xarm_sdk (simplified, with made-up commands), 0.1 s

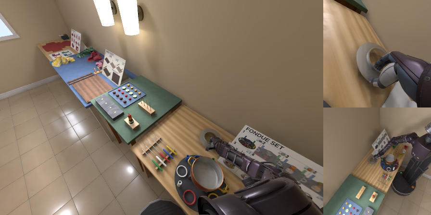R 379 -469 36, 7 -4 -100, 86 -51 8, 24, tips 12 19 104, 20 56 105, 6 57 105, -8 33 50, -18 33 45. Base. Head -17 47. Camera 126 -27 822, 65 -20 -73, -29 -96 0
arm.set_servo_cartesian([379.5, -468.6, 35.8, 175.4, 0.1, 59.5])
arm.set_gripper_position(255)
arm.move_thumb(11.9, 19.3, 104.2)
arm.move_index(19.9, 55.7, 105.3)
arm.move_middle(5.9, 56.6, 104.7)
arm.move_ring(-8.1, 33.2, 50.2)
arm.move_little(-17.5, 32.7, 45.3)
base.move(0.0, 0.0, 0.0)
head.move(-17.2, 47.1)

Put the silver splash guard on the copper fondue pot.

arm.set_servo_cartesian([379.0, -468.4, 44.2, 175.3, 0.0, 59.5])
arm.set_gripper_position(100)
arm.move_thumb(14.1, 35.7, 99.6)
arm.move_index(18.8, 46.9, 102.7)
arm.move_middle(5.3, 49.3, 102.2)
arm.move_ring(-8.1, 34.2, 48.2)
arm.move_little(-17.5, 33.7, 43.3)
base.move(0.2, 0.0, 0.0)
